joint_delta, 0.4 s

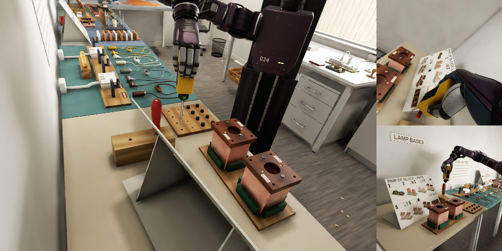R joints 119 54 -105 99 100 -59 11, 535 -176 308, 1 -1 -100, 83 56 0, 36, tips 13 15 104, 17 64 105, 3 64 105, -11 64 102, -23 60 92. Torso joints 631. Base. Camera 1044 30 519, -77 -29 -57, -41 90 10

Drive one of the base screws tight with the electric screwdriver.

R585438483700386462893485t502529491i501483497m500490498r500497499l500500500 B500500500
